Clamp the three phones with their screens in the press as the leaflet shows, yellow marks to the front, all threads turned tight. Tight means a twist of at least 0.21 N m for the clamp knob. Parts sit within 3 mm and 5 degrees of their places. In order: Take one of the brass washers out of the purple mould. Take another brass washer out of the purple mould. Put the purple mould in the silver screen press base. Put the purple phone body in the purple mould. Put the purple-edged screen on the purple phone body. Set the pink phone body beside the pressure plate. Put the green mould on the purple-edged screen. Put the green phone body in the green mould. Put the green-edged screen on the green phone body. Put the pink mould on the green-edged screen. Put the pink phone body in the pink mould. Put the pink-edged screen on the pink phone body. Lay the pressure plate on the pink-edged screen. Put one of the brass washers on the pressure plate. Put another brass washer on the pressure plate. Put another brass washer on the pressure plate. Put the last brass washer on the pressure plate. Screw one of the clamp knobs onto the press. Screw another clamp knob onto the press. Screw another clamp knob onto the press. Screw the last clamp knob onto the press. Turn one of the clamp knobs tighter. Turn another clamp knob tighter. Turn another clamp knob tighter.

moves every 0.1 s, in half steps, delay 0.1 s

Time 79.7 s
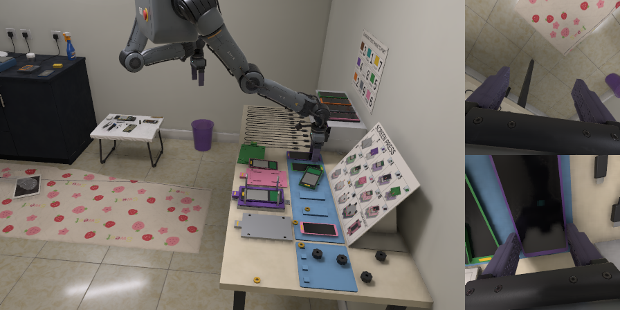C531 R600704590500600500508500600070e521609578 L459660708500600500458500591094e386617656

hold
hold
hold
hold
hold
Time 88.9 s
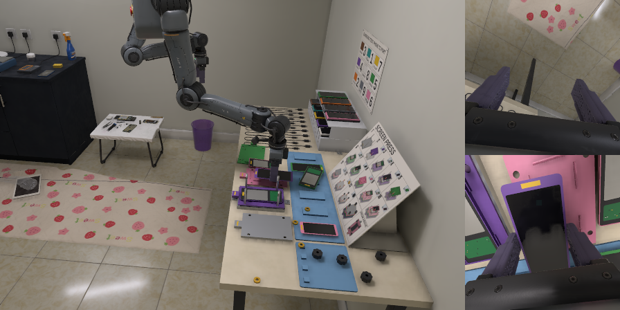C531 R548693540500600499515501599070e463625569 L461660720500600500474500597094e381617680

R476428454
R463450427501496502500
R455480411501494502500
R451508408500492500500
R456526417
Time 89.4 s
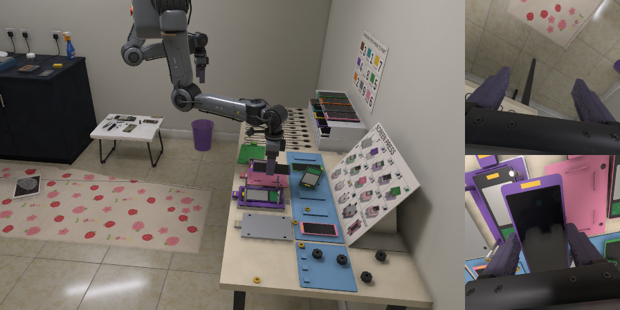C531 R539681522500600500511500599070e460625566 L461660719500600500474500597094e381617680

R470548441498496501500
R485560469
R495560489
R498550496
R500528500
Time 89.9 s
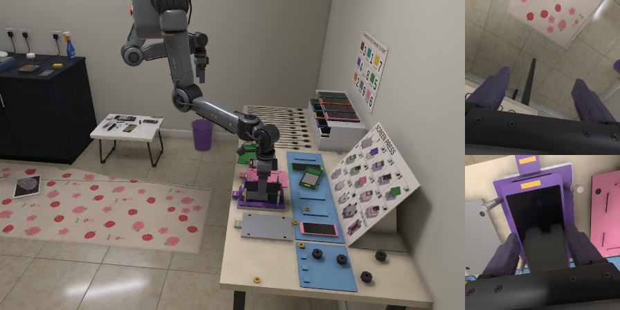C531 R533694511499600500509500600070e461625564 L461660720500600500474500597094e381617680

hold
R501500502
hold
R500500500
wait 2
R502500499
hold
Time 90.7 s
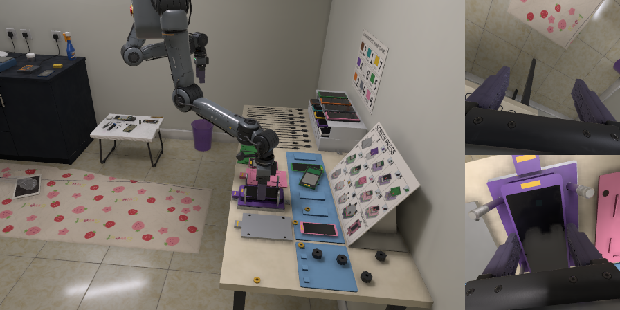C531 R533697511500600499509501600070e462625564 L461660719500600500474500597094e381617680

hold
hold
R500504500
R500510500
R500510500
R500508500
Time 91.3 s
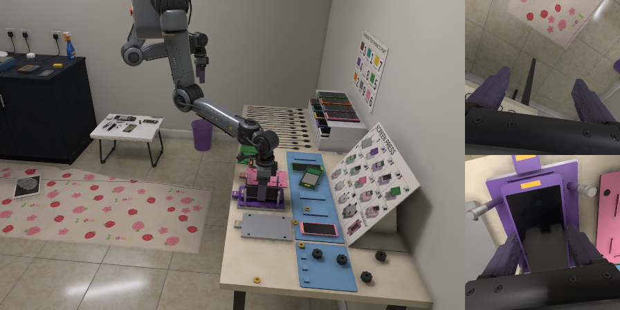C531 R534698511500600499509501600070e462625564 L461660719500600500474500597094e381617680

hold
R502502499
hold
R500500500
R498500501500500500510
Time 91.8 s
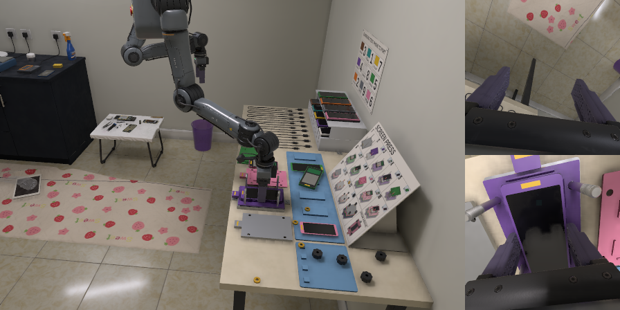C531 R534699511500600499509501600070e462624564 L461660719500600500474500597094e381617680

R498500501500500500508
R500500500
hold
hold
hold
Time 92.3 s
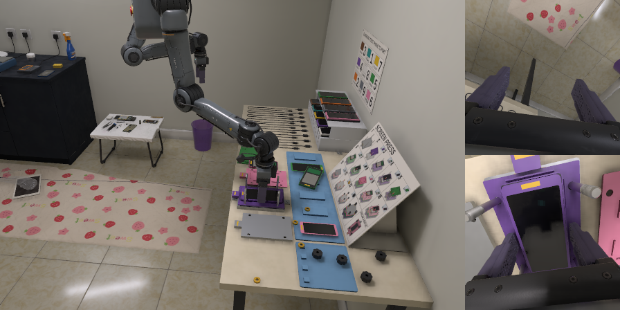C531 R534699511500600499509501600078e462624564 L461660719500600500474500597094e381617680

R500498500
R500482500
R500464500
R500442500
R500426500
R500430500
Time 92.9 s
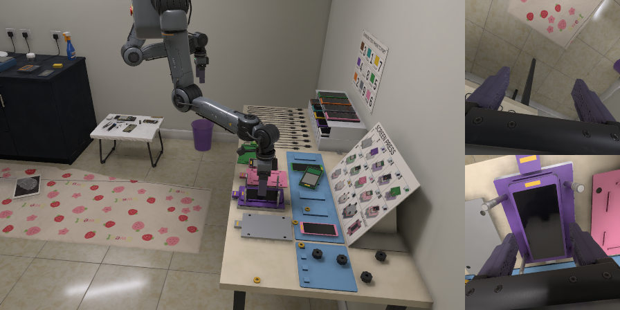C531 R534687511500600499509501600078e460625564 L461660719500600500474500597094e381617680

R500446500502500499500
R500470500
hold
hold
hold
R501500526500498500495
